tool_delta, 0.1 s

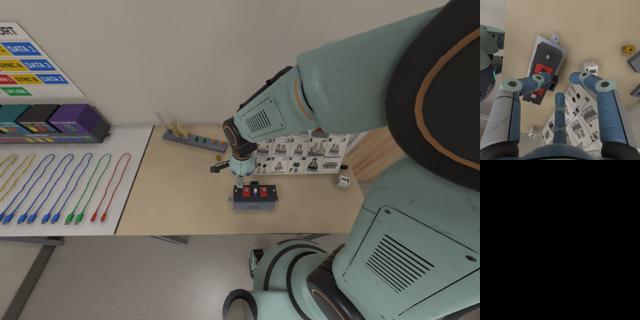R 4 540 269, -1 100 0, 9 0 100, 36, tips 0 -26 146, 22 13 146, -23 13 146. Base. Head 0 58. Camera 706, 0 85 53, 100 0 0

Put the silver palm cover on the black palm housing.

R539550500500500509506t500497500i503501500m498501500
